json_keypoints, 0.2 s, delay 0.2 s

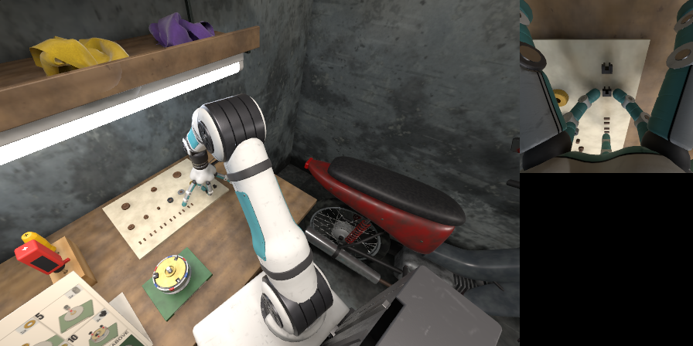R 611 -38 28, 0 0 -100, -74 68 0, 154, tips 0 -118 127, 112 -36 129, 11 16 147, -69 95 130, -18 -6 147. Base. Camera 7 137 731, 56 -43 -71, -61 -79 0
{"arm": {"points": [611.0, -37.9, 147.5, 675.1, -96.9, 27.7, 547.2, 20.8, 27.4], "thumb": [0.0, -118.4, 127.0], "index": [111.7, -36.2, 129.3], "middle": [11.1, 15.5, 146.9], "ring": [-69.3, 94.6, 129.7], "little": [-17.7, -5.6, 146.8]}, "base": [0.0, 0.0, 0.000]}

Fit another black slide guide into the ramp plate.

{"arm": {"points": [611.0, -37.9, 147.6, 674.0, -95.8, 27.7, 548.3, 19.7, 27.4], "thumb": [0.0, -118.5, 126.9], "index": [111.3, -36.3, 129.9], "middle": [8.2, 11.4, 146.9], "ring": [-68.8, 94.2, 130.3], "little": [-13.2, -4.1, 146.8]}}
